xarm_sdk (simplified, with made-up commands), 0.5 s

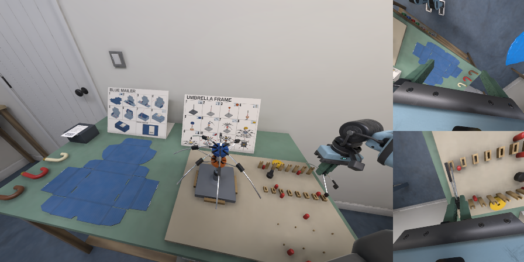R 407 -592 907, 0 2 -100, 38 93 2, 8. L 371 466 1292, 0 0 -100, 0 100 0, 110. Base. Head -12 36. Camera 186 -19 1358, 79 -17 -59, -21 -98 0
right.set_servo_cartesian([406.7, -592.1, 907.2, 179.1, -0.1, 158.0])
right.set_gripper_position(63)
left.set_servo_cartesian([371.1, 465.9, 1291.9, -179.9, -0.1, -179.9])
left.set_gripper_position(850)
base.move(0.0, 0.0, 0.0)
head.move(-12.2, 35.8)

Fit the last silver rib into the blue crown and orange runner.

right.set_servo_cartesian([406.4, -591.9, 922.2, 179.1, -0.2, 157.9])
right.set_gripper_position(2)
left.set_servo_cartesian([371.2, 466.3, 1292.2, -179.9, 0.0, -179.9])
base.move(-0.1, 0.1, 0.0)
